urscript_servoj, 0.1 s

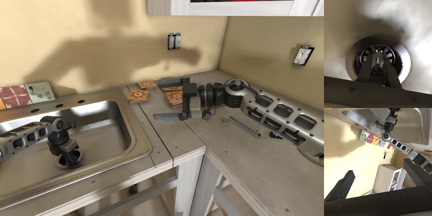R joints 75 12 -74 73 -45 44 -92, 482 165 1097, -12 97 -22, -87 -21 -45, 104. L joints 25 64 -36 60 73 -72 -13, 383 568 757, 0 0 -100, 2 -100 0, 24. Torso joints 426. Camera 124 30 1319, 79 28 -55, 34 -94 0
servoj([1.3108, 0.2155, -1.2837, 1.2767, -0.7917, 0.7745, -1.6035]) # right
rq_move(15) # right
servoj([0.4355, 1.1213, -0.6203, 1.0545, 1.2724, -1.2600, -0.2223]) # left
rq_move(200) # left
set_torso([0.426])

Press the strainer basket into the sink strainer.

servoj([0.4326, 1.1397, -0.6147, 1.0811, 1.2792, -1.2729, -0.2099]) # left
